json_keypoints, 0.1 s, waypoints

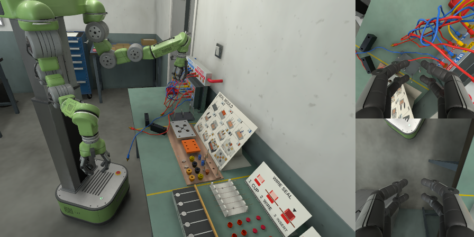R 405 -421 123, 0 0 -100, 82 57 0, 27, tips 18 -21 147, 18 21 146, -18 22 146, -18 -21 146. L 559 360 261, -4 2 -100, 44 90 1, 23, tips 19 20 146, 18 -19 147, -18 -19 147, -18 20 146. Base. Camera 837 -938 756, -17 83 -52, 97 24 6
{"right": {"points": [405.6, -421.2, 242.6, 386.3, -434.3, 122.6, 424.6, -407.8, 122.6], "thumb": [18.2, -21.4, 146.6], "index": [18.4, 21.2, 146.4], "middle": [-18.4, 21.6, 146.4], "ring": [-18.4, -21.4, 146.5]}, "left": {"points": [563.0, 357.5, 381.1, 568.0, 379.5, 261.3, 549.3, 341.2, 261.1], "thumb": [18.6, 19.5, 146.5], "index": [18.4, -19.2, 146.5], "middle": [-18.4, -19.1, 146.8], "ring": [-18.4, 19.6, 146.5]}, "base": [0.0, 0.0, 0.000]}

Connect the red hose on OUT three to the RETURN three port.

{"right": {"points": [405.3, -421.4, 242.7, 385.7, -434.1, 122.6, 424.9, -407.3, 122.8], "thumb": [18.2, -22.0, 147.0], "index": [18.4, 21.5, 146.4], "middle": [-18.4, 21.7, 146.6], "ring": [-18.4, -21.7, 146.5]}, "left": {"points": [511.6, 310.7, 341.0, 526.3, 327.8, 221.1, 489.0, 305.7, 221.2], "thumb": [18.6, 19.8, 146.7], "index": [18.4, -19.4, 146.1], "middle": [-18.4, -19.4, 146.6], "ring": [-18.4, 19.7, 146.4]}, "base": [-0.1, 0.8, 0.000]}
